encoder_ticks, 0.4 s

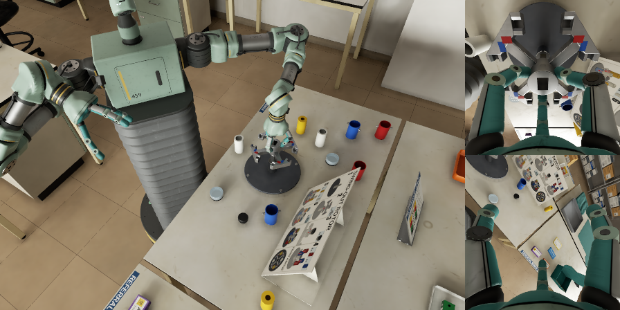R joints 83 43 -30 141 -124 113 -106, 385 -102 523, 48 61 -63, 87 -39 29, 142, tips 0 -82 147, 71 41 147, -71 41 147. L joints 78 87 -96 127 106 -91 -42, 316 422 179, 0 -1 -100, 35 94 -1, 42, tips 0 30 145, 25 -15 145, -25 -14 145. Torso joints 475. Base. Camera 1075 33 1159, -61 17 -78, 32 95 -4
2988,2534,1711,3647,641,3337,846,142,0,-82,147,71,41,147,-71,41,147,2941,3033,960,3492,3254,1013,1572,42,0,30,145,25,-15,145,-25,-14,145,475,0,0,2048

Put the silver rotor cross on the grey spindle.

2988,2534,1712,3647,642,3337,845,142,0,-82,147,71,41,147,-71,41,147,2927,3028,953,3491,3229,1030,1573,27,0,-3,128,-12,10,117,12,10,117,475,0,0,2048
